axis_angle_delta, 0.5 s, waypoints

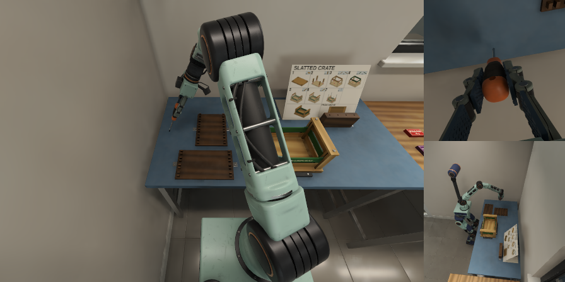R 587 301 161, -4 45 -89, -100 -10 0, 31. Base. Head 0 53. Camera -5 135 689, 61 0 -79, 0 -100 0

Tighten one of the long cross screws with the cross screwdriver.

position: -0.4 -2.3 8.5; rotation: -0.10 -0.05 0.99 29.2; gripper: 2.2
base: 0.0 0.0 0.0
